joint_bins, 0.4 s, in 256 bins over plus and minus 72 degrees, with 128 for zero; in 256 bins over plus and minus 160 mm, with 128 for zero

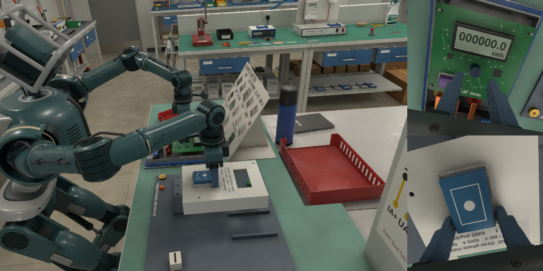R joints 114 42 -110 72 -73 91 33, 552 -305 141, 1 0 -100, 11 99 0, 55. L joints 111 16 -108 78 113 -83 51, 513 58 110, 0 0 -100, -10 -99 0, 33. Torso joints 267. Base. Camera 420 -1019 710, 13 85 -51, 98 -18 -5

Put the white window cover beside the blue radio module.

122 132 128 102 124 129 98 104 128 128 128 128 128 128 128 77 128 128 128 128
